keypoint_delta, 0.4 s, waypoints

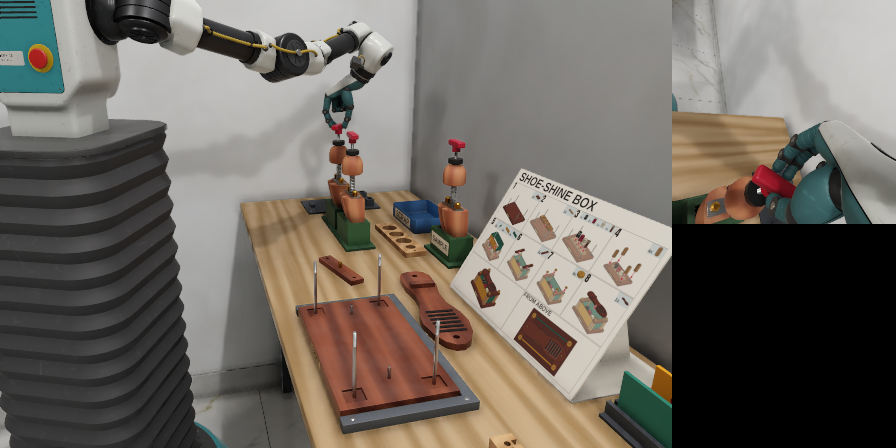R 6 232 1536, 0 100 0, -91 0 42, 21, tips 15 29 124, 23 65 125, 6 64 125, -10 40 66, -21 39 59. Base. Camera 536, 0 33 94, 100 1 0

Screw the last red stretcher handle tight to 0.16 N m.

R499501501495500498509500503t500500500i500494500m500498499r500500500l500500500 B500500500
